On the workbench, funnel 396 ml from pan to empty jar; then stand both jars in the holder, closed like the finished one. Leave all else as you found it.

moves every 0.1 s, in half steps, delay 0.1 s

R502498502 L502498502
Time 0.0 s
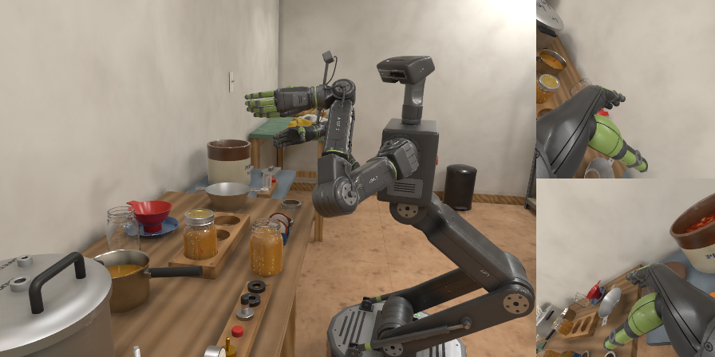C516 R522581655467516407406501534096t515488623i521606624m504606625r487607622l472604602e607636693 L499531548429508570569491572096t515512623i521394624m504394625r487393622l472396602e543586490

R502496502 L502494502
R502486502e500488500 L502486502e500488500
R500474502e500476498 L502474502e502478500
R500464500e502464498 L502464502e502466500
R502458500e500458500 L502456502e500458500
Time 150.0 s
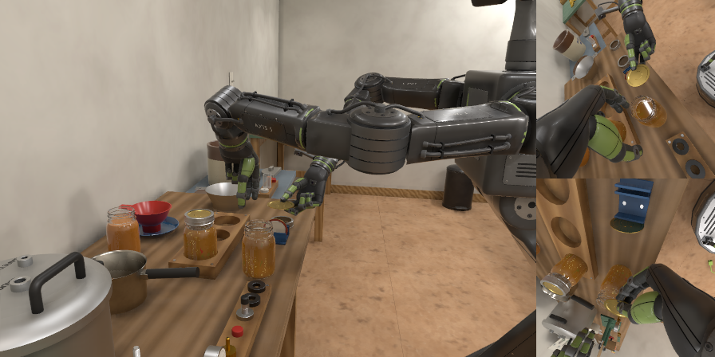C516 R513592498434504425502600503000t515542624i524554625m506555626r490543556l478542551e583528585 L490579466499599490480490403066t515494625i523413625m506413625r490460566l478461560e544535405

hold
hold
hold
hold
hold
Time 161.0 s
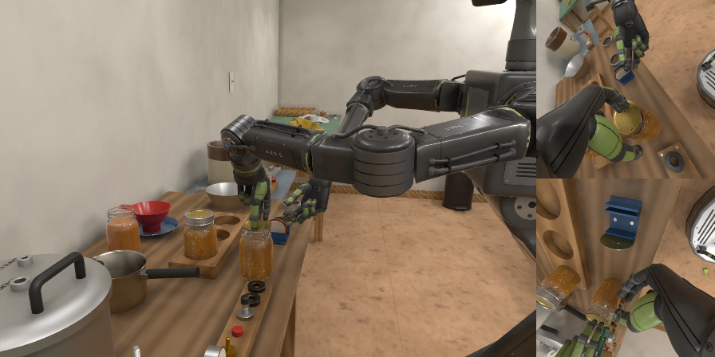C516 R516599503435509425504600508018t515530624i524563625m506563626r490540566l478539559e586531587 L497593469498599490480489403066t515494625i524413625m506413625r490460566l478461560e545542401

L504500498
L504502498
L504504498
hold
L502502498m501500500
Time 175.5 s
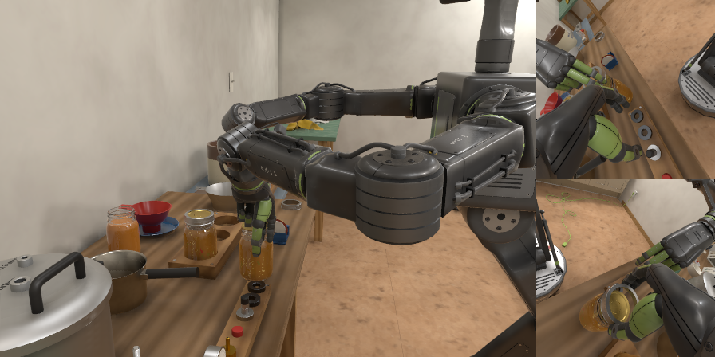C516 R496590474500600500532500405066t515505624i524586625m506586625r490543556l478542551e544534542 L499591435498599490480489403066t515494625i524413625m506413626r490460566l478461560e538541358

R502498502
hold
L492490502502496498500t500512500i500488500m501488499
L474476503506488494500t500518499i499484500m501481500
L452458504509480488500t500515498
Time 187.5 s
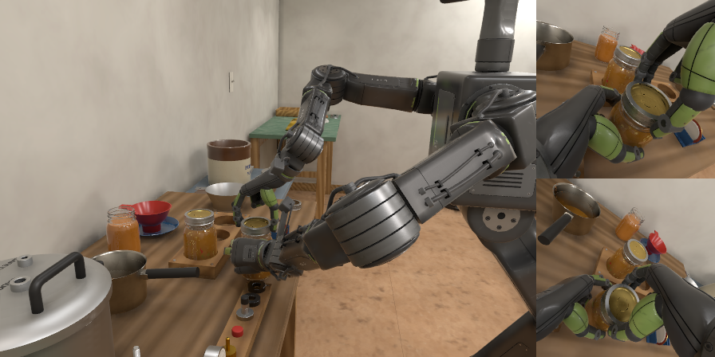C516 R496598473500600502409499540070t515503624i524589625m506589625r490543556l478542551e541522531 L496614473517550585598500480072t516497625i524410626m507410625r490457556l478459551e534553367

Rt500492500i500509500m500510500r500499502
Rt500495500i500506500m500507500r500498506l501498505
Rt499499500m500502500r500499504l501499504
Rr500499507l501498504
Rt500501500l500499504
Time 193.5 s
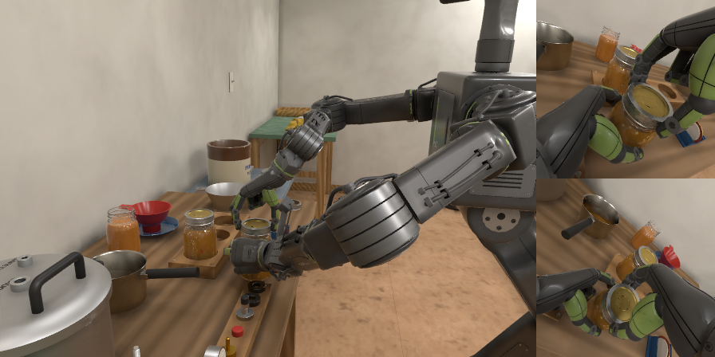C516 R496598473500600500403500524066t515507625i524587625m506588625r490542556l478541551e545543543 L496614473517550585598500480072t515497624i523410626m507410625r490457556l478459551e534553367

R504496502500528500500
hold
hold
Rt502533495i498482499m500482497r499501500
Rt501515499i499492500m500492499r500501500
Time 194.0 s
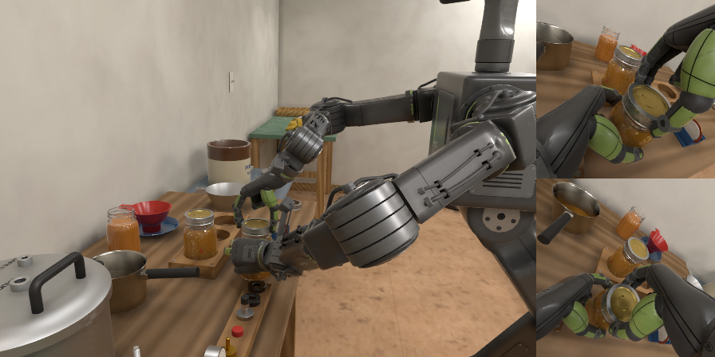C516 R496598474500600500409500541066t515507625i524587625m506588625r490542556l478541551e543544537 L496614473517550585598500480072t514497624i523410626m507410625r490457556l478459551e534553367

Rt500499500i500501500m500501500r500499500
Rt500497500i500502500m500502500r500499500
Rt500496500i500504500m500504500
Rt500488499i500510500m500510500r500499502l500499502
R502498502t500491500i500510500m500511500r500499506l500498505
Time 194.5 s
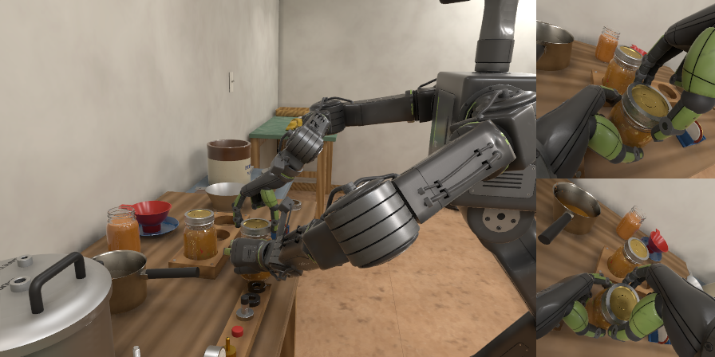C516 R496598473500600500409500540075t515503625i524592625m506593625r490542556l478541551e543544537 L496614473517550585598500480072t515497624i523410626m507410625r490457556l478459551e534553367

Rt500495500i500504500m500504500r500499505l500499504
Rt500501500i500498500m501498500
Rr500500502l501500502
Rr500500502
R502498502500486500500i500499500m500499500r500500502
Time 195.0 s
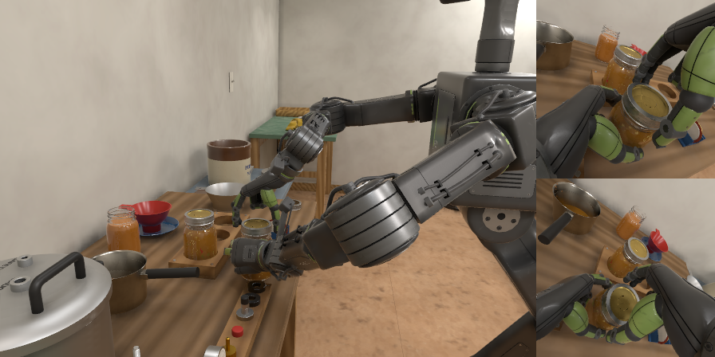C516 R496598473500600500409500540086t515497624i524597625m506598625r490540562l478540556e543544537 L496614473517550585598500480072t515497624i523410626m507410625r490457556l478459551e534553367

R502498502500464500500r500500502l500500502
R502498504500436500500r500500502e515486555
R502498504500412500500r500500502l500500502
R502498504500402500500
R502498502500402500500e525484559
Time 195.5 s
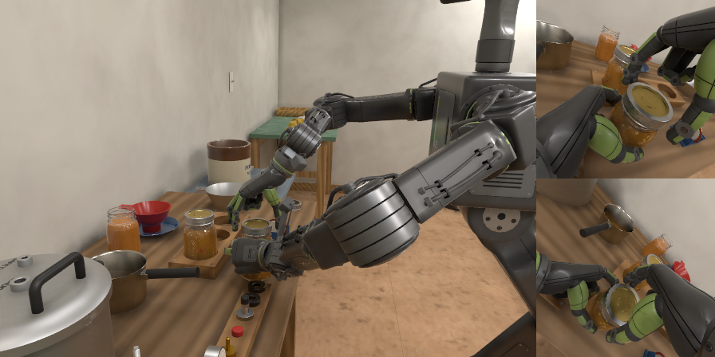C516 R496598474501600501401501488085t515497624i524596625m507597625r490540566l478539559e546542547 L496614473517550585598500480072t515497624i523410626m507410625r490457556l478459551e534553367

R502498502498408500500e516470539
R502498502498420500500
R500496502498428500500
R500496502498430500500
R500496502498430502500
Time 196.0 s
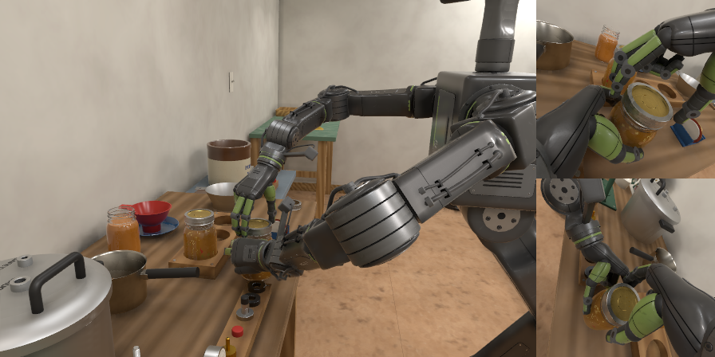C516 R496598474501600500438501421085t515497624i524596625m506597625r490540566l478539559e550537557 L496614473517550585598500480072t515497624i523410626m507410625r490457556l478459551e534553367

R502500500500430500500
R502500500500424500500e490554462
R502498502500414500500
R504500502500416500500
R504498500500432502500
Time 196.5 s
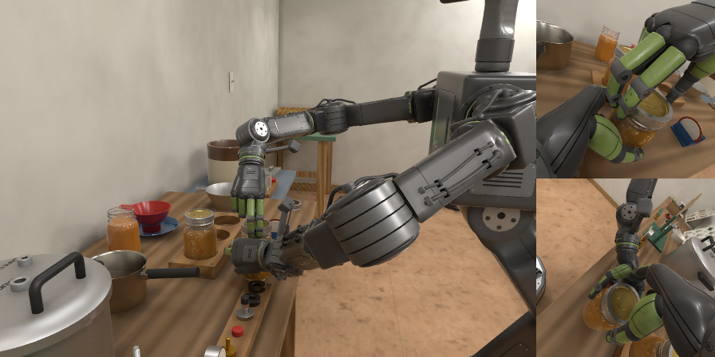C516 R496598474501600500505500400085t515497624i524596625m506597625r490540566l478539559e548546549 L496614473517550585598500480072t515497624i523410626m507410625r490457556l478459551e534553367

R504498500500456500500
R502498502500480500500
hold
R502498502
hold
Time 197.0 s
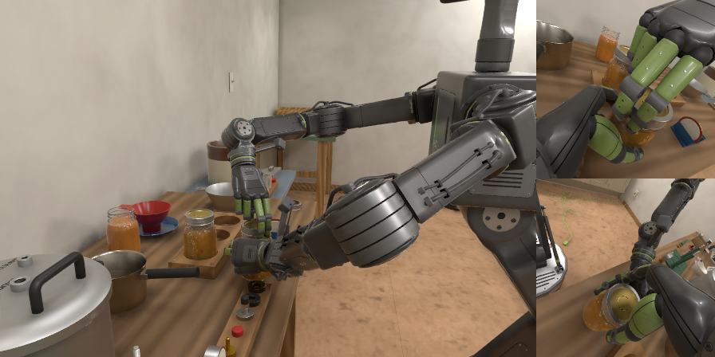C516 R496598474500600499532499405085t515497624i524596625m506597625r490540566l478539559e545547540 L496614473517550585598500480072t515497624i523410626m507410625r490457556l478459551e534553367

Rt500512500i500488500m500488500
hold
Rt500512500i500489500m500488500
Rt500504500i499499500m500498499
Rt501519500i499493501m500492499r500500498l500500498
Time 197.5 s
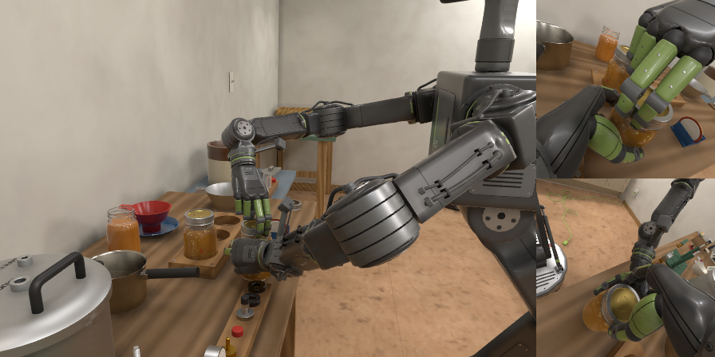C516 R496598474500600500532500405068t515505624i524588625m506588626r490540566l478539559e545547540 L496614473517550585598500480072t515497624i523410626m507410625r490457556l478459551e534553367

Rt502532496i498485499m500485497r500500497
Rt503535495i499482499m499483497r500500497l501501497
Rt503536493i498480498m499480496r500500497
Ri498480498r500500497l501501498
Rr500500497l500500498
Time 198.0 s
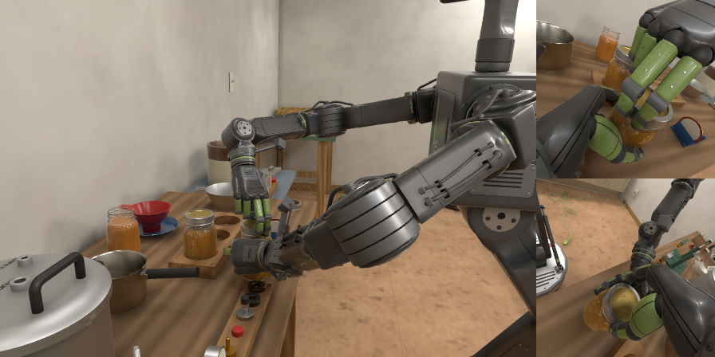C516 R496598474500600500532500405066t515508625i524588625m505589625r490540562l479540556e545547540 L496614473517550585598500480072t515497624i523410626m507410625r490457556l478459551e534553367

Rr500500497l500500498
hold
R502498502500510500500m501480497r500501497l500501498
R502498502500528500500
R502498504500548502500
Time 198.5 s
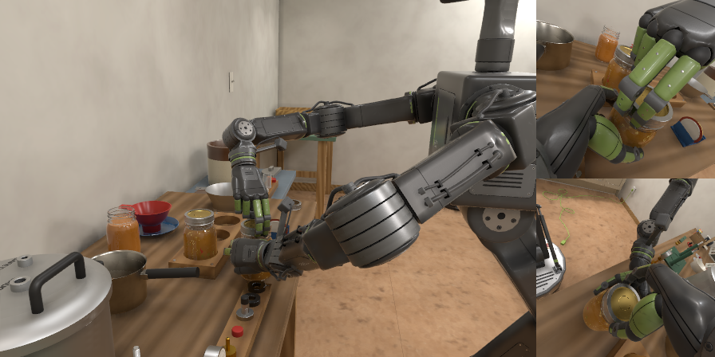C516 R496598474501600500527500404066t515507624i524588625m506588625r490541558l479541553e545547541 L496614473517550585598500480072t515497624i523410626m507410625r490457556l478459551e534553367

R502498504500566502500r499501499l500501498
R502498504500576500500e521484557
R502498502500578500500
R502498502500578502500r500502499
R502498502498576502500e511492523
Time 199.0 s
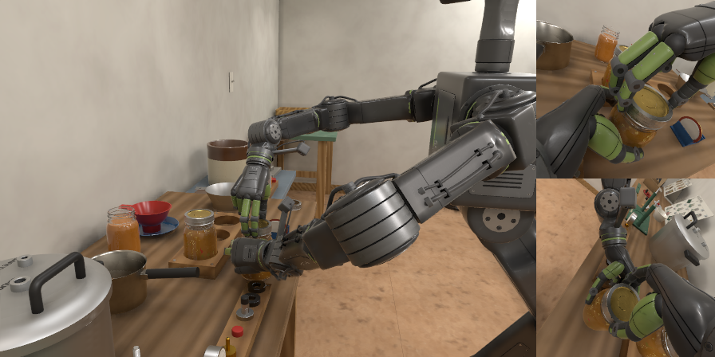C516 R496599474501600501464501407066t515507624i524588625m506588625r490542556l478542551e550544554 L496614473517550585598500480072t515497624i523410626m507410625r490457556l478459551e534553367

R502498502498576500500e509510512
R502498502500578500500
R502498502500580500500
R502498500500580500500
R502498500500580500500
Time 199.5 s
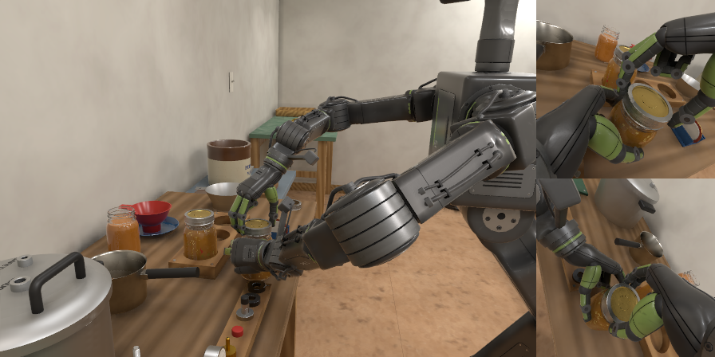C516 R496599474500600500411500454066t515508624i524588625m506589625r490543556l478542550e551545556 L496614473517550585598500480072t515497624i523410626m507410625r490457556l478459551e534553367

R502498502500580502500
R502496502500570502500
R502496502500554500500e484504457
R502496504500536500500
Rt509536494
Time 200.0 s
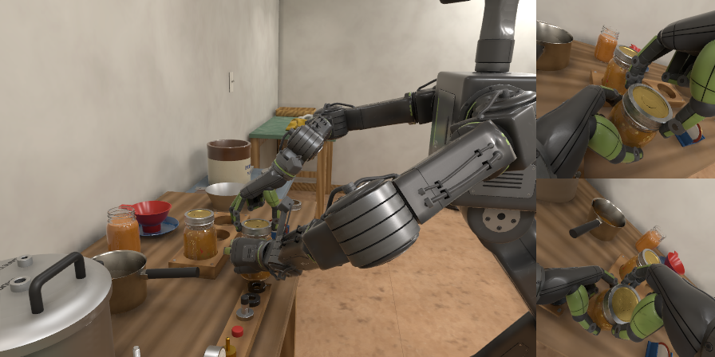C516 R496599473500600500401500513065t509508624i526587625m508589625r490543556l478542550e547549545 L496614473518550585598500480072t514497624i523410626m507410625r490457556l478459551e534553367

R502498504500506500500t512535494
Rt513534495i496482499m498480497 Lt504469497i499515499
hold
R502498504500510498500t514533495i496483499m498481497
R502498504500524498500 Lt505470497i498515500m499515498
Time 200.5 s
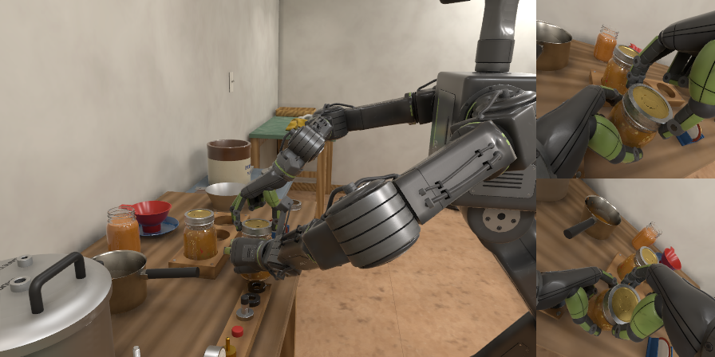C516 R496599473499600500401499516066t510507624i526587625m508589625r490543556l478542550e546549543 L496614473519550585598499479072t514497624i524410625m507409625r490457556l478459551e534553367

R502498504500534500500t515535495i495482499 Lt506471498i498514500
R502496502500534500500 L502498502500496502500
R502496500500528500500t515534495m498483497 Lt507473498i498514500m499514498
R502498500500518500500t517535494
Rt519537493i496481498m498482496 Lt507475499
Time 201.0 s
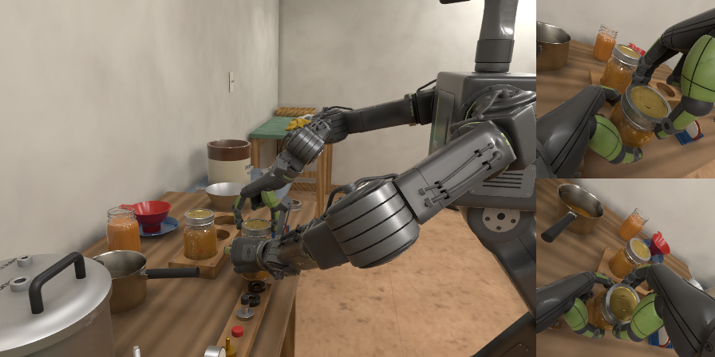C516 R496599474499600500407499538065t508507624i525587626m507587625r490543556l478542550e545550538 L496614473519550584598499478072t513497624i524410626m507409625r490457556l478459551e534553367

Li497514500
Rt521538493 Lt508475499
Lt504486500i498508500m499507499
R502498500 Lt500499500i500501500m500501500
Rt520539492i495481498m498483497 Lt500502500i500498500m500497500
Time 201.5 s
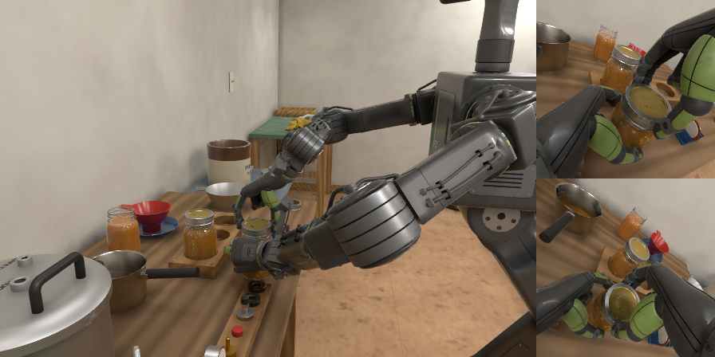C516 R496599474500600500408500539065t512507624i524587625m506586625r490543556l478542550e545550537 L496614473519550584598500478073t514498624i524409626m507410625r490457556l478459551e534553367

Lt500503500i501495500m500495500
Rt503538492m500488498 Lt501508500i500491500m500490500r500501502l500501502
Rt496537493i500480498m502489498 Lt502512499i500491500m500488500r500503503
Rt492535495i501481499m502490499 Li499495500r500502506l501502505
Rt491532495i501482499m502491499 Lt501503500i499496499m499496500r500501505l501501503
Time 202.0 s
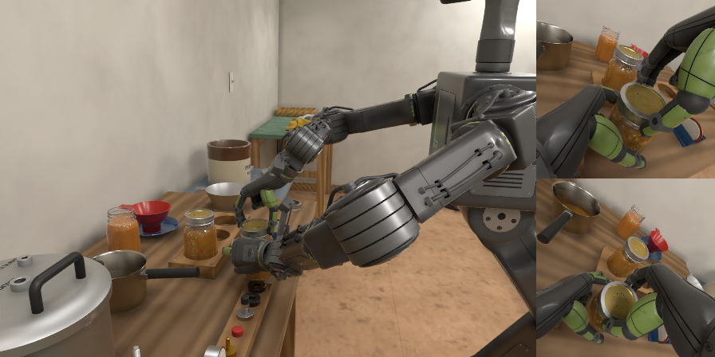C516 R496599474500600500409500541064t527507624i521588625m504583625r490543556l478542550e545550537 L496614473517550585598500480096t514511623i524398626m507397625r490459559l478460553e534553367

Rt493531496i500482499
Rm502489498 Lr500500502l500500502
Rt499532495m502487498 Lr500500502
Rt500535494i499481499m502486498 Lt500499500r500500502
Rt501536493i499480498m501485497 Lr500500502l500500502
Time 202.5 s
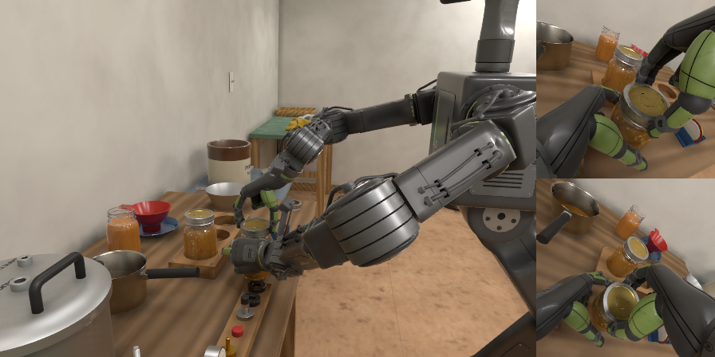C516 R496599474500600500409500541065t517507625i523588625m505586625r490543556l478542550e545551537 L496614473517550585598500480096t515511623i523396625m506395625r490460564l478461557e534553367

Rt501537493 Lr500500502
Rm501484497 L502494494
Rt501537493 L499484478l501500501
L494474462
L491466446
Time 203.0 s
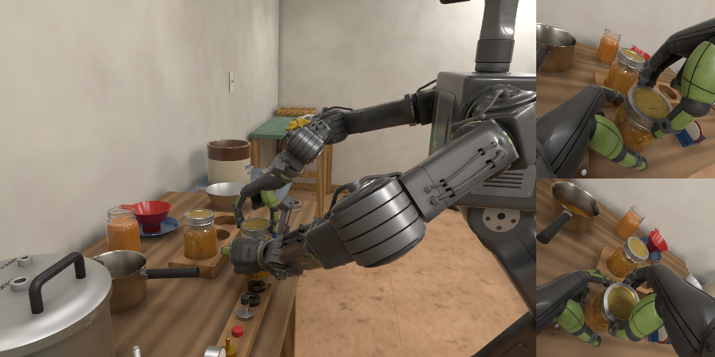C516 R496599474500600500409500541065t515507625i523588625m505586625r490543556l478542550e545551537 L495612470517550585598500481096t515510623i523396625m506395625r490460566l479461559e535552365

R502492500500498500500 L495460438
R502474500 L500456430
R504452502500496500500e494470506 L510452425
R508430506498494502500 L520448419
R521416515500490502500t502536493 L526448421
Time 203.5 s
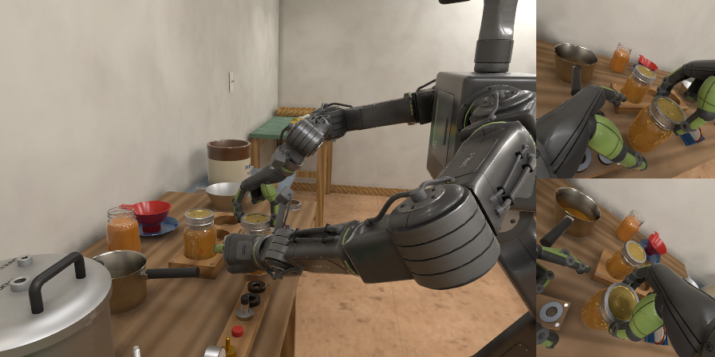C516 R496593473500600500408500539065t515507625i524588625m506586625r490543556l478542550e544548537 L494601451517550585598500481096t515510623i523396625m506395625r490460566l479461560e548549350

R537410526500486500500 L525452433
R534420544500480500500t502535494i498481499m501485498 L519460449
R507438568500472500500e528468581 L512470463
R476456583500470500500e536474584 L507482478
R450478585500474500500e535488568 L504490494
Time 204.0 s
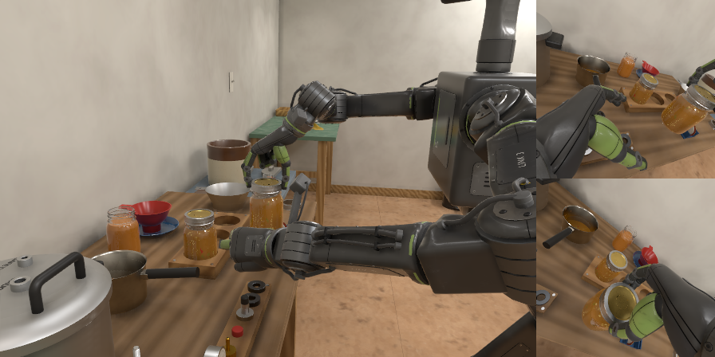C516 R501575485500600500402500520065t515507625i524588626m506587626r490543556l478542550e548539551 L499592435517551585598500480096t515510623i523396625m506395625r490460566l479461560e566547339

R434498577500476500500t502536493i498480498m500483496e531500551 L502496500
R425508568500480500500e522504533
R423514560500484500500e513508517
R421522554500486500500e502514500
R424524548500488502500e496514490
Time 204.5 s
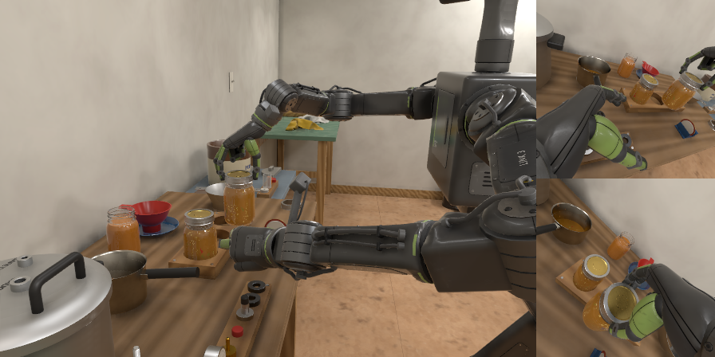C516 R481577504501600500400501501065t515507625i524587625m506586625r490543556l478542550e555538563 L499591434517550585598500480096t515510623i523396625m506395625r490460566l479461560e567546338

R436524539500492502500t502535494m500484497e491506486
R449516531500494502500
R463510522500494502500
R477502511 L504496500500500500500
R492498504
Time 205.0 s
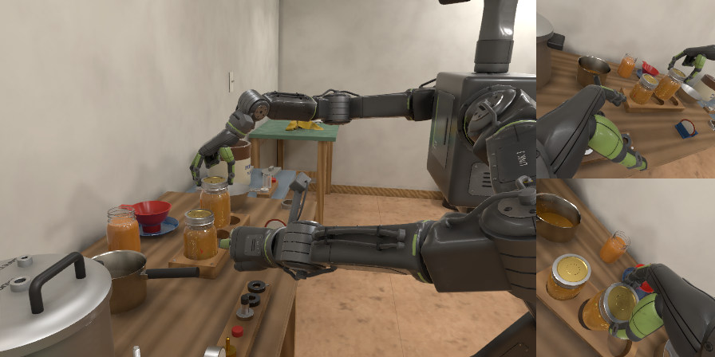C516 R466584513501600500400501493065t515507625i524587625m506586625r490543556l478542550e553541560 L499591434517550585598500480096t515510623i523396625m506395625r490460566l479461560e567546338

hold
Rt502534494i498482498m501485497
hold
hold
hold
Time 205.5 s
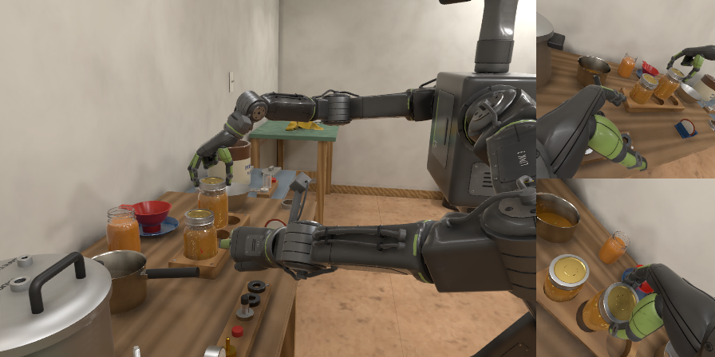C516 R465584513500600500400500494065t515507625i524588625m506586625r490543556l478542550e553541560 L499591434517550585598500480096t515510623i523396625m506395625r490460566l479461560e567546338

R504492500
Rt501533495i498482499m500486498
R504492500t502532495
Ri498483499
Ri498482499
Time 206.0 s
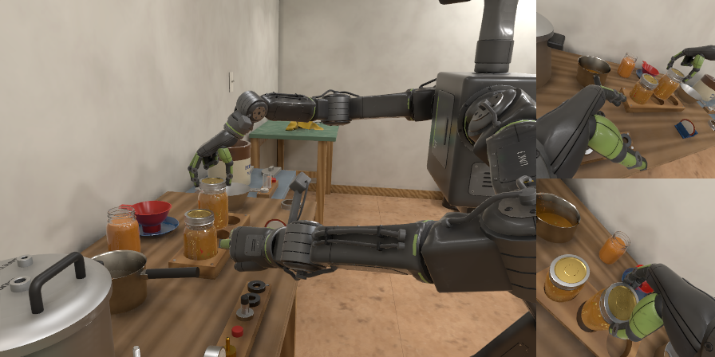C516 R465584513500600500400500494065t515507625i524588625m506587626r490543556l478542550e553541560 L499591434517550585598500480096t515510623i523396625m506395625r490460566l479461560e567546338

hold
R504494502t502533494m500485497
R502508502498500498500
R502522502498500494500
R502524502t502534494i498481499m500484497e497506490
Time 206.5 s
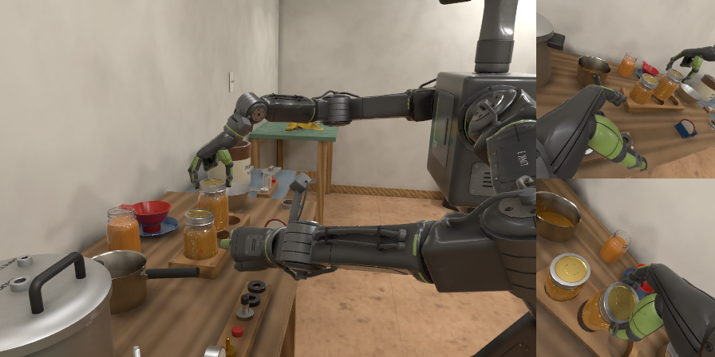C516 R465586513502600500400502494065t515507624i524588625m506587626r490543556l478542550e553542560 L499591434517550585598500480096t515510623i523396625m506395625r490460566l479461560e567546338

R502516502500500498500e498502492
R502512502e498502494
R504514500
R504508500 L504496502
R504510500t502535494i498480498
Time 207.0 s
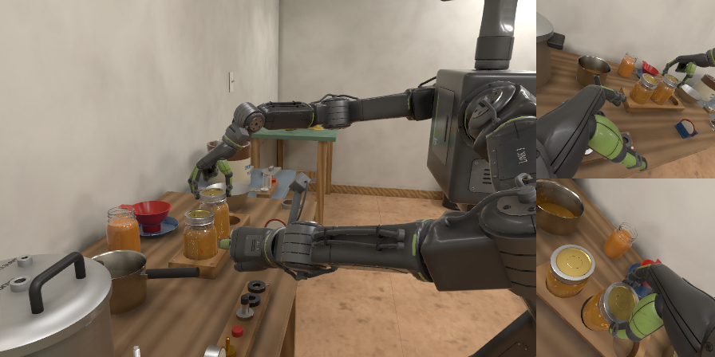C516 R465592513504600499400504494065t515507624i524588626m506587626r490543556l478542550e553544558 L499591434517550585598500480096t515510623i523396625m506395625r490460566l479461560e567545338

R502514502t502536493
R502516502
R504514502t503535494
R504506502
hold
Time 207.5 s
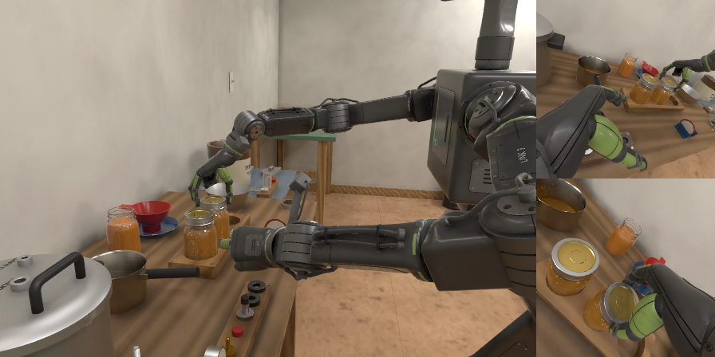C516 R465597513503600499400503494065t515507624i524588625m506586626r490543556l478542550e553546558 L499591434517550585598500480096t515510623i523396625m506395625r490460566l479461560e567545338

Rt502534494i497481498
hold
hold
Rt502533495i498482499m501486498
R502504502t501519499i499490500m501492499
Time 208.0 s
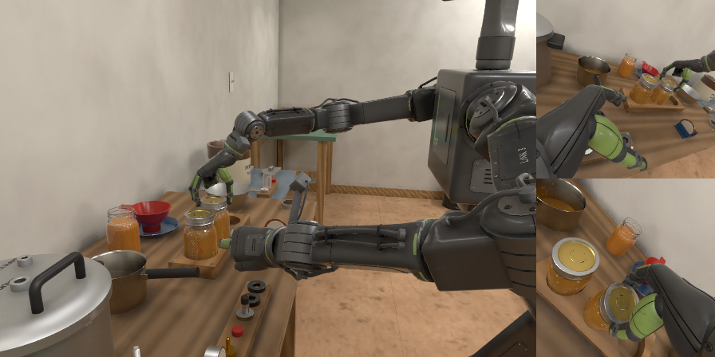C516 R466597513503600499400503494065t514507624i523587625m506586625r490543556l478542550e553547558 L499591434517550585598500480096t515510623i523396625m506395625r490460566l479461560e567546338

Rt500502500i500499500m500499500
Rt500498500i500502500m500502500
Rt500497500i500504500m500504500
Rt500492500i500510500m500510500r500499502l500499501
Rt501489499i500510500m500511500r500498504l500499503
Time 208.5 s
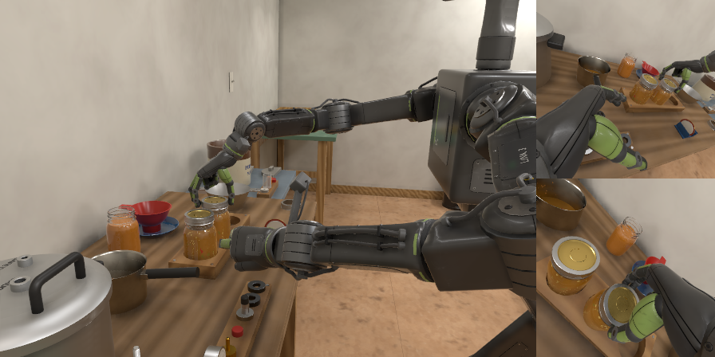C516 R466598513504600499400503494074t514501624i524590625m506589625r490543556l478542550e553547558 L499591434517550585598500480096t515510623i523396625m506395625r490460566l479461560e567546339

Rt501493500i500506500m500507500r500496505l501498506
Rt501499500r500499506l500499503
Rr500500504l501498504
Rt500502500r500501503l501499504
Rr500500502l501499503
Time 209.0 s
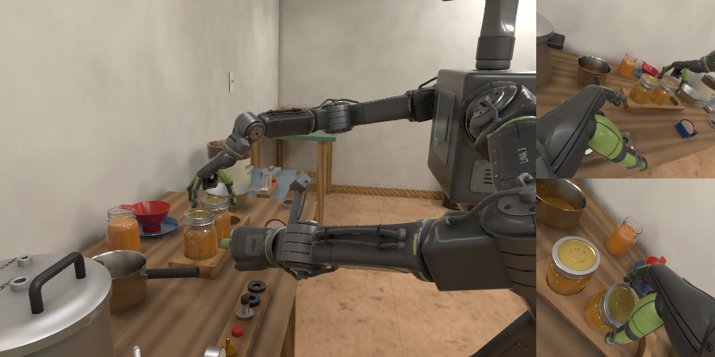C516 R466598513504600499400503494089t515495624i524599625m506598626r490541563l479539557e553547558 L499591434517550585598500480096t515510623i523396625m506395625r490460566l479461560e567545338

Rr500500502l500500502
hold
R502492502
R502478502
R502464500
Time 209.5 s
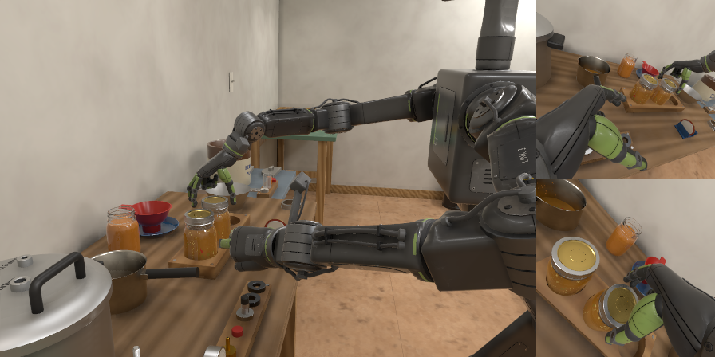C516 R465597513504600499400504494089t515495624i524599625m506598626r490541566l479539559e553547558 L499591434517550585598500480096t515510623i523396625m506395625r490460566l479461560e567545338

R502456500
R502456502
R502464502
R504476502
hold
